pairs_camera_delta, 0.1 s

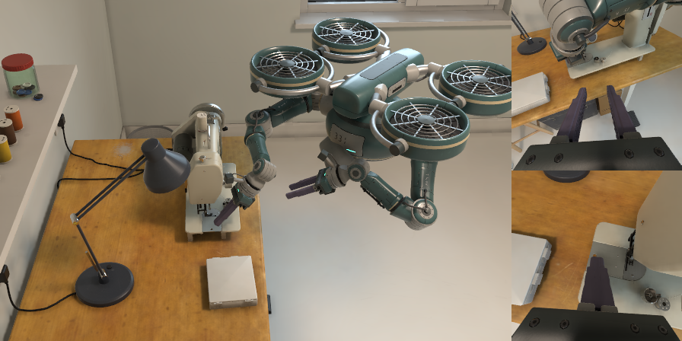R -117 159 2018, -63 70 34, -22 -57 79, 0. L 112 64 1999, -83 29 48, 26 -57 78, 34. Camera 1396, 0 -81 -59

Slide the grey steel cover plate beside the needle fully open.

R: position x=-1 y=+1 z=+4 rotation rx=+0.1 ry=+0.1 rz=-0.1 | L: position x=+0 y=+0 z=+0
